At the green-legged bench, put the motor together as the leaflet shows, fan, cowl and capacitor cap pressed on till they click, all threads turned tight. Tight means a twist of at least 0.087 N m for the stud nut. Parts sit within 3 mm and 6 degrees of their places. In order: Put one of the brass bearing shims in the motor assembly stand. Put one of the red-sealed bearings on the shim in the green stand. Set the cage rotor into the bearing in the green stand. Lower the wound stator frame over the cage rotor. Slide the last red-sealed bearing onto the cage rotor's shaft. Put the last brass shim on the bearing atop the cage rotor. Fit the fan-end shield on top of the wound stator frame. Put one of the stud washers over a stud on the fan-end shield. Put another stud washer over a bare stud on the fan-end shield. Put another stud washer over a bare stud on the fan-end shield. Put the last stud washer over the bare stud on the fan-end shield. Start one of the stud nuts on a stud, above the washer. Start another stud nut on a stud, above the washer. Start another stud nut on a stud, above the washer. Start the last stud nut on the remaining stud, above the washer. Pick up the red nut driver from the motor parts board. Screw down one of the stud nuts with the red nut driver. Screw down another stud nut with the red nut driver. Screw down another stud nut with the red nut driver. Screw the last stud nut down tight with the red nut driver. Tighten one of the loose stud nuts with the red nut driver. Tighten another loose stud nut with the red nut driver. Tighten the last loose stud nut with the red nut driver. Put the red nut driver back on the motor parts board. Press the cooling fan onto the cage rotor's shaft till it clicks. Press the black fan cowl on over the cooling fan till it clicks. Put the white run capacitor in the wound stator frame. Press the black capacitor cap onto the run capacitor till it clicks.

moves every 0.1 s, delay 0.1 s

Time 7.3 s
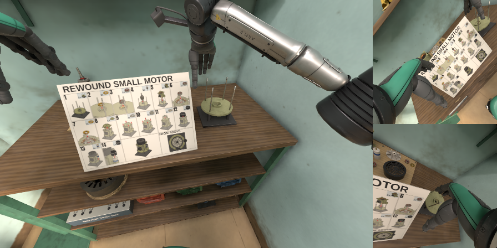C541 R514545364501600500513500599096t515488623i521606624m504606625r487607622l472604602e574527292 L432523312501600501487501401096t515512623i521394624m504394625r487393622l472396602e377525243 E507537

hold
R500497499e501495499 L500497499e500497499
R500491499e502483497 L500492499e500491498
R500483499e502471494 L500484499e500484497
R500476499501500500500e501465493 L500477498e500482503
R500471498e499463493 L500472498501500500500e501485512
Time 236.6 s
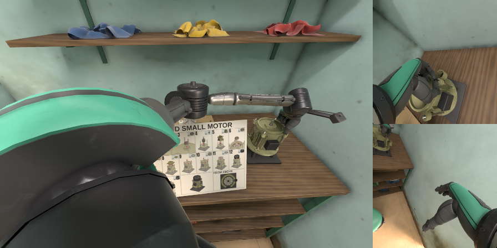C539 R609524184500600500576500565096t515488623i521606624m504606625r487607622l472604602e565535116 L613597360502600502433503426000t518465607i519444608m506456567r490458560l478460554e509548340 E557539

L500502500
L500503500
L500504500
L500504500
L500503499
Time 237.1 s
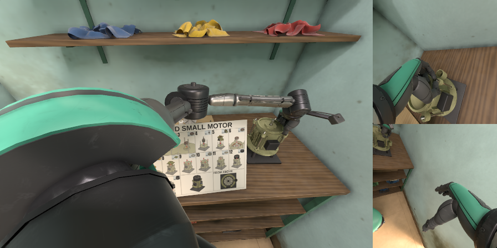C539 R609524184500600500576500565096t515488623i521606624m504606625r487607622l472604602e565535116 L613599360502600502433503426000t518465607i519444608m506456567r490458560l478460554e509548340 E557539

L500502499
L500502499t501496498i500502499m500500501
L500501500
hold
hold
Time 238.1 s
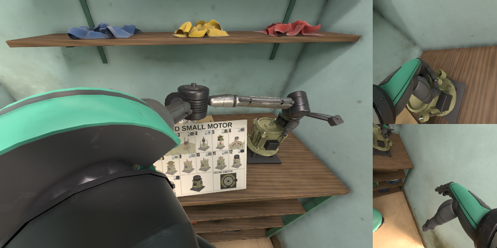C539 R609524184500600500576500565096t515488623i521606624m504606625r487607622l472604602e565535116 L613600360502600502433503426000t518465607i519443608m507456568r490458560l478460554e509549340 E557539

Lt500504500i500497500
hold
hold
Lt500499500i500498500m500500502r500500502l500500502
Lm500500504r500502503l501501503
L500498500i499499500m500500505r500501504l501502503
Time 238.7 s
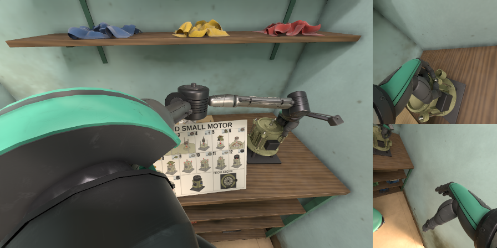C539 R609524184500600500576500565096t515488623i521606624m504606625r487607622l472604602e565535116 L613600360502600502433503426006t518469607i519440608m507456568r490458560l478460554e509549340 E557539

L500494500r500501503l501501503
L500490500r500500502l500500502
L499488500m500500501r500500502
L499489500l500500501
L500491500
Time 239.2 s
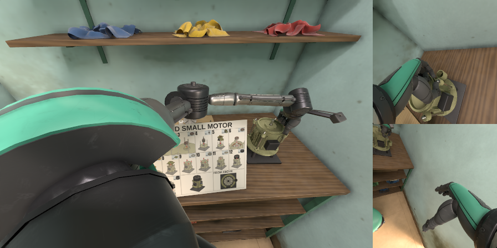C539 R609524184500600500576500565096t515488623i521606624m504606625r487607622l472604602e565535116 L613597360503600502433503426005t518468607i518439608m507457573r490460565l479461559e509548340 E557539

L500493500
Le500494501
hold
hold
hold
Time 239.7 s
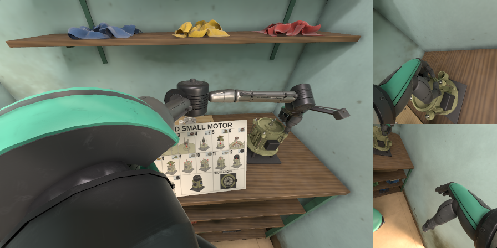C539 R609524184500600500576500565096t515488623i521606624m504606625r487607622l472604602e565536116 L613594360503600503433504426005t518468607i518439608m507457574r490460566l479461559e509546340 E557539

hold
Lm500500501
Le501492501
Le502484502
L500499500e503478502
L499501500e501477502
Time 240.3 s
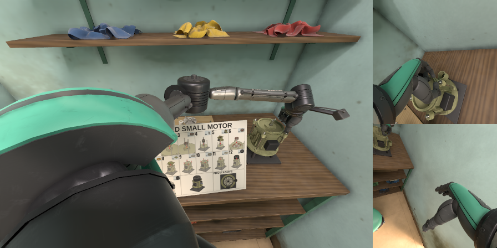C539 R609524184500600500576500565096t515488623i521606624m504606625r487607622l472604602e564536115 L613594360503600503433504426005t518468607i518439608m507457574r490460566l479461559e509543341 E557539

L499500500500500501500e504477500
Le503479499
L500499500e504478498
Le503482498
hold
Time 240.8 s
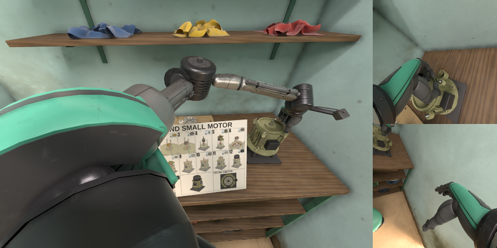C539 R609524184500600500576500565096t515488623i521606624m504606625r487607622l472604602e565535116 L613593360502600503433503426005t518468607i518439608m507457574r490460566l479461559e510531341 E557539

hold
hold
hold
L499499501i500499500
L496495503500499500500t499506500i499494500
L492490506500498500500t499511500i499489500
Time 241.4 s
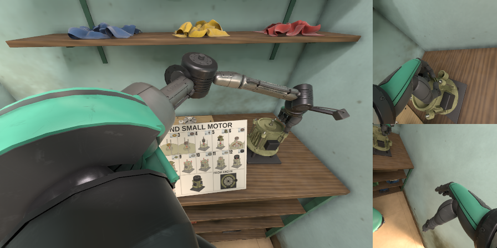C539 R609524184500600500576500565096t515488623i521606624m504606625r487607622l472604602e565536116 L613594360502600503433503426005t518468607i518439608m507457574r490460566l479461559e511529340 E557539

L485485510500497500500t497515501i498484500
L478481516500495500500t497516508i498483508
L470481522500493500500t497516514i498482516e473490510
L463484527500491500500t500513514i499488514e470489510
L457494529499490500500
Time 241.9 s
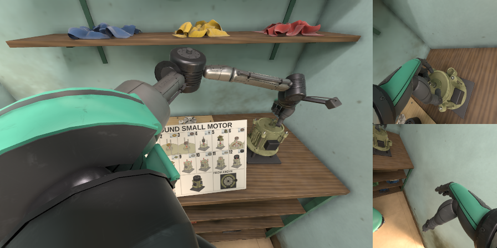C539 R609524184500600500576500565096t515488623i521606624m504606625r487607622l472604602e565536116 L604586366502600503438504421036t515487614i515416617m507457574r490460566l479461559e503526344 E557539

L454504530499490501500
L453510531499489501500t500501501
L453513531500489501500
L453514529500489501500
L453514528500489501500t500501500e467504502
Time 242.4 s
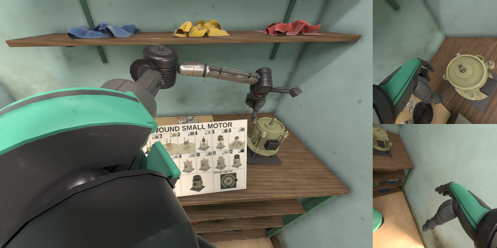C539 R609524184500600500576500565096t515488623i521606624m504606625r487607622l472604602e565535116 L581587381501600502454503411046t515495623i515410624m507457574r490460566l479461559e484527348 E557539

L452514528499489500500e468505501
L452513528499489500500e468505499
L451514527499489500500e469506498
L452514526500489501500
L451514525500489501500
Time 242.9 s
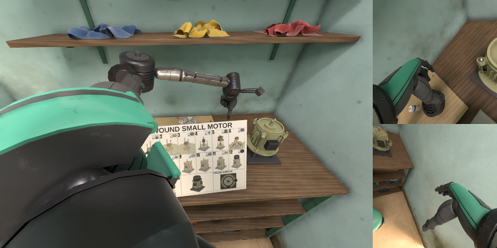C539 R609524184500600500576500565096t515488623i521606624m504606625r487607622l472604602e565536116 L556595395501600502472502404047t515496623i515410624m507457574r490460566l479461559e468530349 E557539

L451515524500489500500
L450515524499488500500
L450514523499488500500
L450514523500488500500
L450515522500488500500
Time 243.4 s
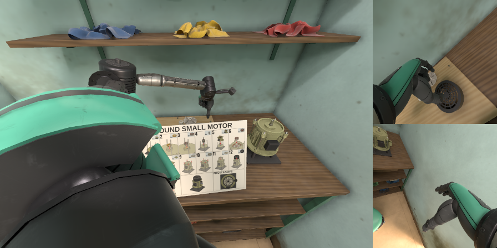C539 R609524184500600500576500565096t515488623i521606624m504606625r487607622l472604602e564536115 L533602407500600501490501401047t515496623i515410624m507457574r490460566l479461559e454534346 E557539

L450515521500488501500
L449515520500488501500
L449515519500488500500
L448515518499488500500
L448516517499488500500
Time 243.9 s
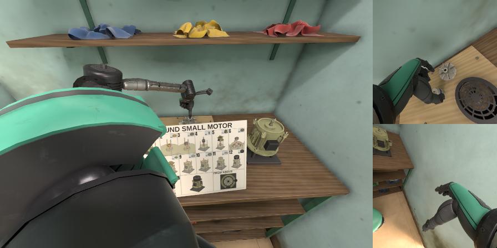C539 R609524184500600500576500565096t515488623i521606624m504606625r487607622l472604602e564536115 L505611418500600500513500401047t515496623i515410624m507457574r490460566l479461559e444536342 E557539

L448517516500488500500
L448519514500488500500
L449521513500488500500
L450522512500488500500
L453521511500489500500
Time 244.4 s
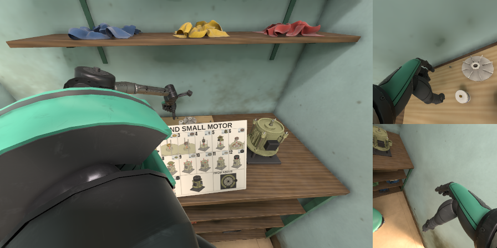C539 R609524184500600500576500565096t515488623i521606624m504606625r487607622l472604602e564536115 L481619425500600499532499405047t515496623i515410624m507457574r490460566l479461559e440537340 E557539

L457519509500490500500
L462517508500491500500
L467514506500492500500
L473511504500493500500
L480508503500495501500
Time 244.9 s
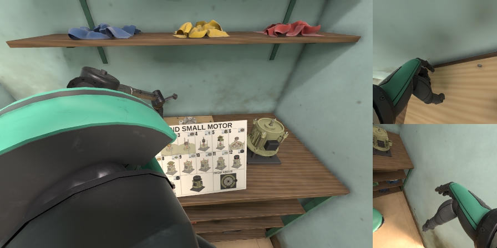C539 R609524184500600500576500565096t515488623i521606624m504606625r487607622l472604602e564536115 L457630431501600499549499413047t515496623i515410624m507457574r490460566l479461559e441538340 E557539

L485507502500497501500
L490504502500498500500
L494503501500498500500
hold
hold
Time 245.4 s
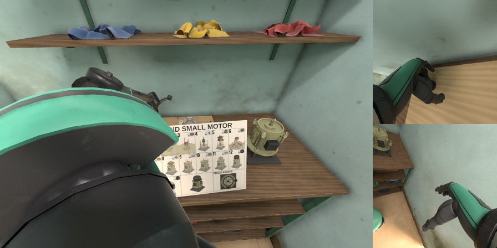C539 R609524184500600500576500565096t515488623i521606624m504606625r487607622l472604602e564536115 L450633432501600499554499416047t515496623i515410624m507457574r490460566l479461559e443539341 E557539

hold
L499503503
L498506507499500500500
L498509508
L499510507
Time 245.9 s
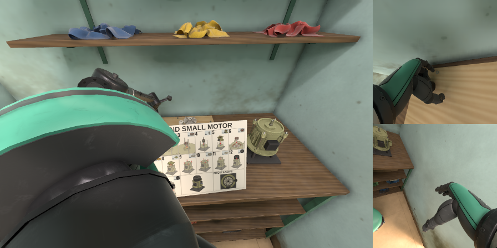C539 R609524184500600500576500565096t515488623i521606624m504606625r487607622l472604602e565536116 L449634433501600498555498416047t515496623i515410624m507457574r490460566l479461559e445540342 E557539

L499508504
L499506502
L499503500
L500503499
hold
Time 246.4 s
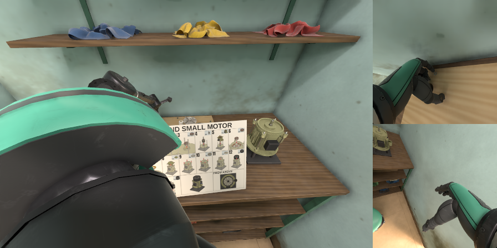C539 R609524184500600500576500565096t515488623i521606624m504606625r487607622l472604602e564536116 L449637435501600499555498416047t515496623i515411624m507457574r490460566l479461559e450543344 E557539

hold
hold
L502502496
L504502493
L506501490
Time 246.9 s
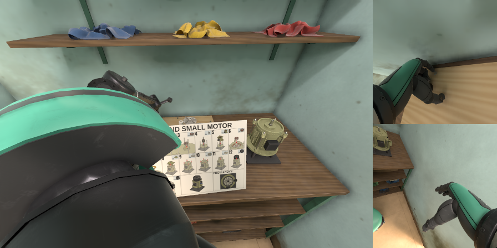C539 R609524184500600500576500565096t515488623i521606624m504606625r487607622l472604602e564536116 L449637434500600499555499416048t515496623i515408624m507457574r490460566l479461559e450542344 E557539

L507501488i500505501
L508501488i500506501
L508501488499500499500i501507501
L508501488i501507501
L508501488i501507501
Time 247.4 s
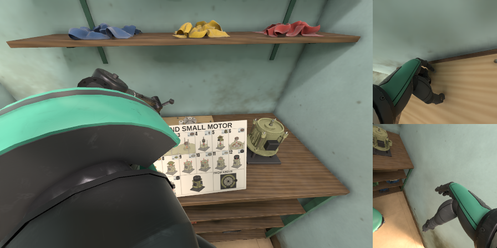C539 R609524184500600500576500565096t515488623i521606624m504606625r487607622l472604602e564536116 L452637429501600499555499416049t515496623i515408624m507457574r490460566l479461559e445540342 E557539

L508501488i501507501
L508501488
L508501489i501507500
L508501490i500507500
L506501493
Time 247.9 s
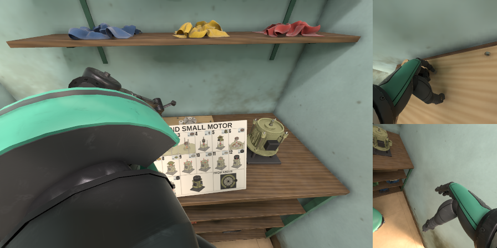C539 R609524184500600500576500565096t515488623i521606624m504606625r487607622l472604602e565536116 L456637424501600499555499416047t515496623i515411624m507457574r490460566l479461559e441539340 E557539

L504501495
hold
Li500503500
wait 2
L500492502500502500500t500497496i500505491
L499486505500506500500t500491489i501510484
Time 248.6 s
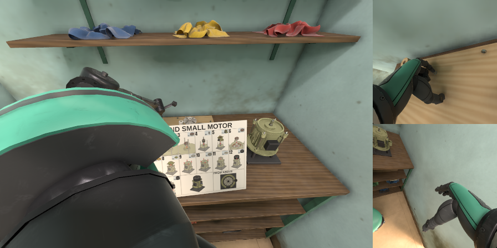C539 R609524184500600500576500565096t515488623i521606624m504606625r487607622l472604602e564536116 L457637422501600499555498416047t515496623i515412624m507457574r490460566l479461559e440539340 E557539

L496487509501511500500t500488484i501508485
L495493511501515500500t501489487i502508491
L494498511501517500500t501490493i501509498
L494502510501518500500t501491498i501511500
L494504507502519500500t501489499i501512500
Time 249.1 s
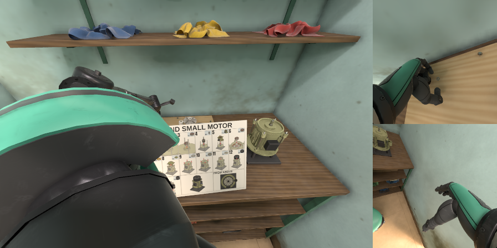C539 R609524184500600500576500565096t515488623i521606624m504606625r487607622l472604602e565536116 L455633427500600500537500407025t516482607i517427608m507457574r490460566l479461559e437538338 E557539

L495504505502518500500i501505500
L495504503502516500500t501494500i501505500
L496504502501513500500t500495500
L497502501501508500500t499505500i500503499m500500499
Lt500502499i501505498m500500497r500500497l500500498
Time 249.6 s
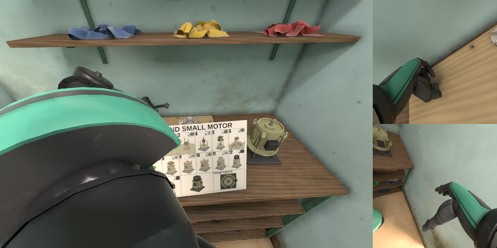C539 R609524184500600500576500565096t515488623i521606624m504606625r487607622l472604602e565536116 L453635429500600502508502400007t517470607i518438608m507457574r490460566l479461559e437538338 E557539

Lt501499500i499500500m499500500r500500501l501500500
Lt501497500i500499500r500500501
L500501500t500496500m500500502l500500501
L499505501i500499500
L499510502
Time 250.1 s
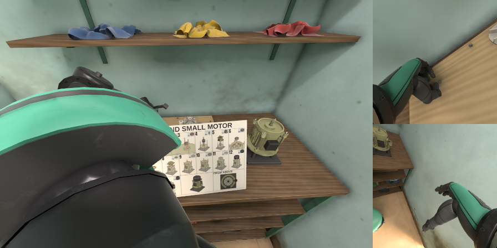C539 R609524184500600500576500565096t515488623i521606624m504606625r487607622l472604602e564536115 L452636429500600503506503400006t518469606i518439607m506457574r490460566l479461559e437538338 E557539

L499513502
L500514501
L500511500
L500507500
L499504500
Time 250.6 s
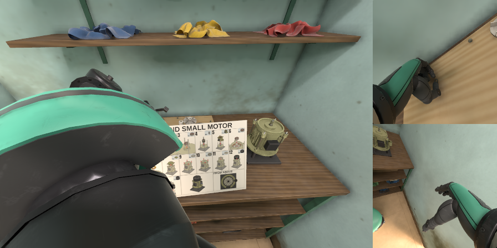C539 R609524184500600500576500565096t515488623i521606624m504606625r487607622l472604602e564536115 L452641430500600503506503400005t517468606i518439607m506457574r490460566l478461559e441540340 E557539

hold
hold
hold
Lt500498501i500502501
Lt500496501i500504501
Lt500496500
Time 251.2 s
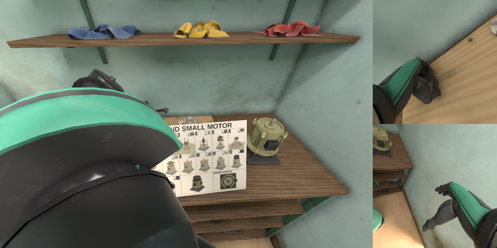C539 R609524184500600500576500565096t515488623i521606624m504606625r487607622l472604602e564536116 L452642430500600503506503400004t517467606i518439608m506457574r490460566l478461559e442541341 E557539

L499502500t500496500i500505500
Li501505500
L500501499i501505500
Lt500503500i500501500
Lt500500498i500502498m500500499r500500499l501500499
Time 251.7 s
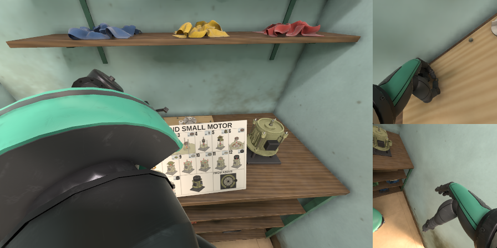C539 R609524184500600500576500565096t515488623i521606624m504606625r487607622l472604602e564536115 L452642430500600503506503400000t517464607i519443608m506457574r490460566l478461559e442540340 E557539

L500502499t501498497i501503497m500500497r500500497l501500497
Lt501496498i501504498
Lm500500497r500500497
Lm500500497r500500497l500500497
Lm500500497
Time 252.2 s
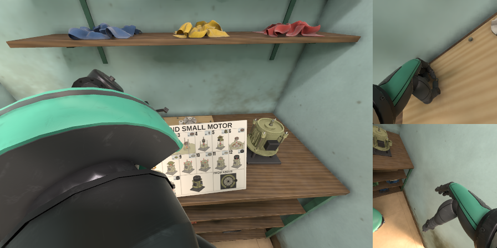C539 R609524184500600500576500565096t515488623i521606624m504606625r487607622l472604602e564536116 L452642430500600503506503400000t518465606i519444607m507457571r490460563l479461557e442541340 E557539

L500499500m500500497r500500497
L501494500m500500497r500500497l500499498
L503487501
L508479502m500500497r500499498
L516473503500498499500
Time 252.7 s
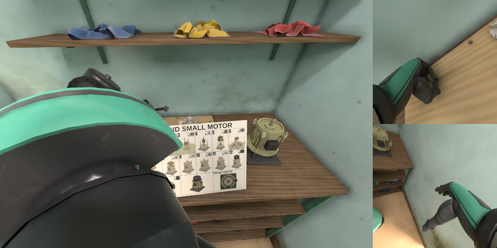C539 R609524184500600500576500565096t515488623i521606624m504606625r487607622l472604602e564536115 L453639430500600503506503400000t518465606i519444608m507457567r490460559l479460553e440540339 E557539

L530472505500497500500m500499498l500499499
L542475507500495500500r499499499
L551477506500495500500
L554477504500494500500
L554477500500494500500
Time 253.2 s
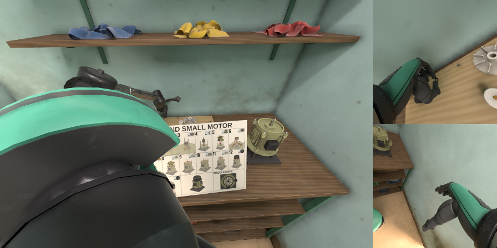C539 R609524184500600500576500565096t515488623i521606624m504606625r487607622l472604602e564536115 L471626433500600503513503401000t518465606i519444608m507456564r490458557l478459552e440538339 E557539

L553476496500494500500
L553477491500494501500
L553477488500494501500
L552478485500494500500
L552478483500495500500
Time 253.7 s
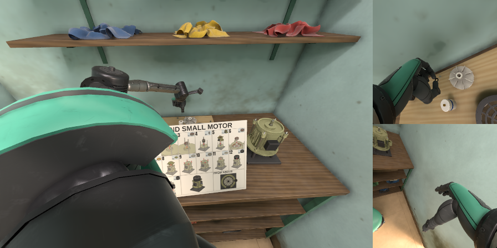C539 R609524184500600500576500565096t515488623i521606624m504606625r487607622l472604602e565536116 L498614429500600503524503403000t518465606i519444608m507456564r490458557l478459552e448538344 E557539

L551479480500495500500e523497508
L550479477500495500500e527495509
L548480475500495500500
L547481472500495501500
L546481470500495501500
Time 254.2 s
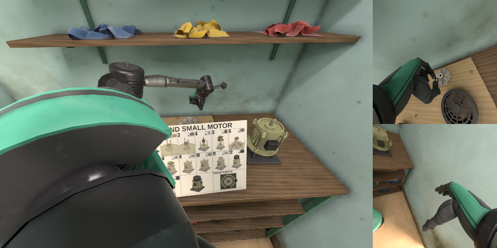C539 R609524184500600500576500565096t515488623i521606624m504606625r487607622l472604602e564536115 L524604418500600503533503406000t518465606i519444608m507456564r490458557l478459552e460536347 E557539

L546481469500495500500
L544481468499495500500
L543482466499495500500e534493502
L543482464500496500500
L542483463500496500500t499497499r500499500
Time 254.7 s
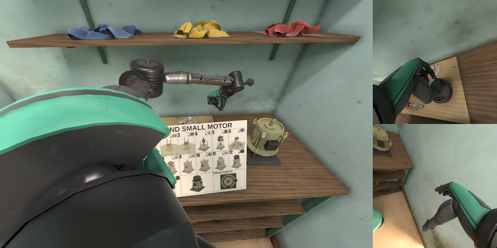C539 R609524184500600500576500565096t515488623i521606624m504606625r487607622l472604602e564536115 L544595403499600503540503409000t518465606i519444608m507456564r490458557l478459552e475535349 E557539

L540484461499496501500t499498499m500500501
L540484461500495500500i500503499m500500502r500500501l501500501
L539484460500496500500t500498499m500500503r500501502l501501502e539493493
L538485459500496500500e539491490
L537486459500496500500r500500502
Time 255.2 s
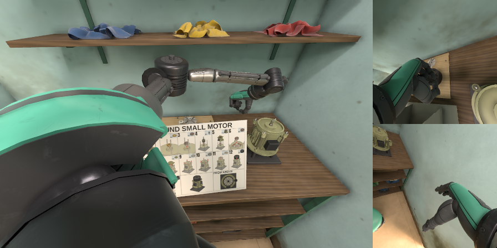C539 R609524184500600500576500565096t515488623i521606624m504606625r487607622l472604602e565536115 L565587383499600503547503412000t517465606i519444608m507456566r490458558l479459553e493532347 E557539

L536488460500496500500
L531499464499497500500
L525510468499498500500
L519517475500498500500
L514518482500498500500
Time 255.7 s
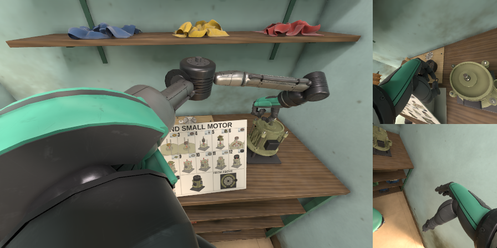C539 R609524184500600500576500565096t515488623i521606624m504606625r487607622l472604602e565535116 L583585363499600502553503415000t517465606i519444608m507456567r490458560l479460554e511531341 E557539

L510516488
L507513491
L505508494
L503505496
L501502498
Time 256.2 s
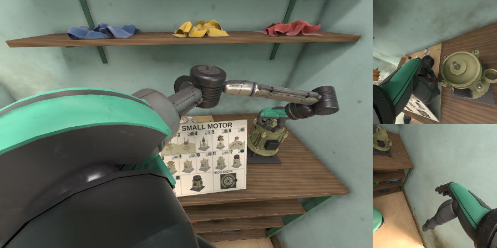C539 R609524184500600500576500565096t515488623i521606624m504606625r487607622l472604602e565535116 L587591358499600502554503416000t517465606i519444608m507456567r490458560l479460554e517535337 E557539

hold
L500500500
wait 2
L501503501
L503507501
L503508501
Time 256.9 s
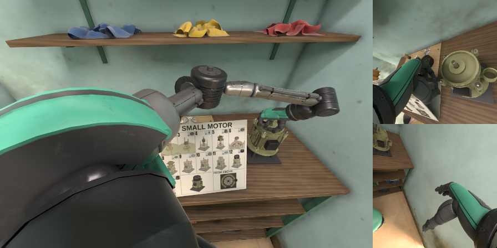C539 R609524184500600500576500565096t515488623i521606624m504606625r487607622l472604602e565535116 L588592357499600502554503416000t517465606i519444608m507456567r490458560l479460554e518536336 E557539

L502506500
L500504500
L499503500
L498502501e501497500
L498502501
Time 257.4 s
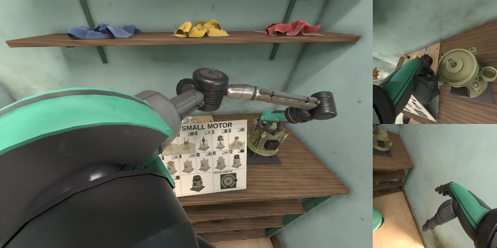C539 R609524184500600500576500565096t515488623i521606624m504606625r487607622l472604602e565535116 L589596357499600502554503416000t517465606i519444608m507456567r490458560l479460554e519537336 E557539

L498501500
L498503500
L499502500
L499501501
L499501500
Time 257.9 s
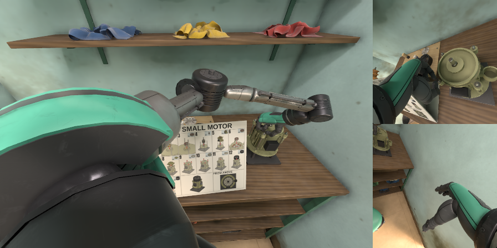C539 R609525184500600500576500565096t515488623i521606624m504606625r487607622l472604602e564536115 L588598358499600502554503416000t517465606i519444608m507456567r490458560l479460554e518538336 E557539

L499501500
L499502500
hold
L500502500
L500504500
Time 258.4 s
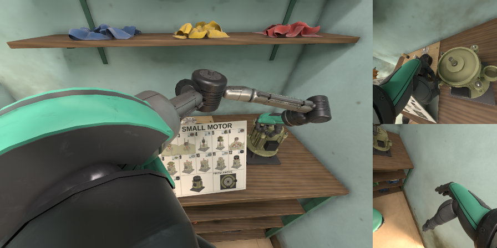C539 R609525184500600500576500565096t515488623i521606624m504606625r487607622l472604602e564536115 L588598358499600502554503416000t517465606i519444608m507456567r490458560l479460554e518538336 E557539

L500504500
L500503500
L500502500
L500502500
hold
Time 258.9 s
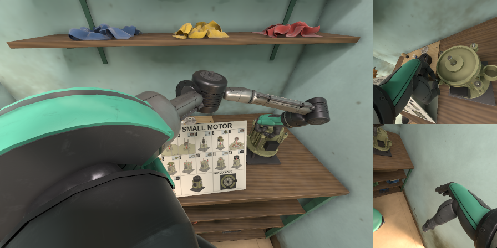C539 R609525184500600500576500565096t515488623i521606624m504606625r487607622l472604602e564536115 L588600358499600502554503416000t517465606i519444608m507456567r490458560l479460554e518539336 E557539

hold
hold
Lt500499499i500501499
Lt499500500i500501500
Lt500501500i500499500
Lt500502500i500498500
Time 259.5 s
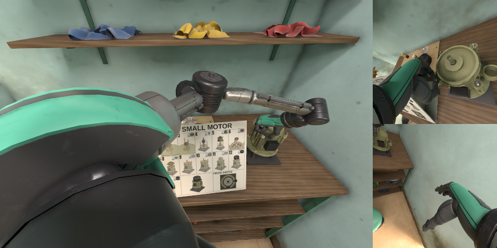C539 R609525184500600500576500565096t515488623i521606624m504606625r487607622l472604602e564536115 L588600358499600502554503416000t517465606i519444608m507456567r490458560l479460554e518539336 E557539

Lt501503500i500496500
Li499495500m500501503r500500502l500500502
Lt500501500m500501505r500502503
Lm500500505r500502504
Lm500501503l500500502
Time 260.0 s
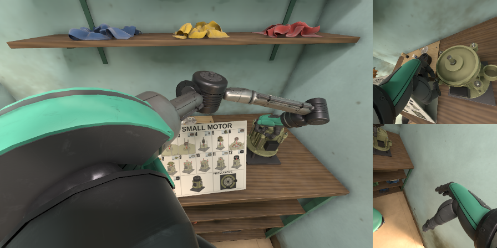C539 R609525184500600500576500565096t515488623i521606624m504606625r487607622l472604602e564536115 L588600358499600502554503416005t517468606i518439608m507457570r490459562l478460556e518539336 E557539

Lm500500502r500500502
L500498500m500500502r500500502l500500502
L500494500r500499502
L500490500
L500489500l501500501
L500489500
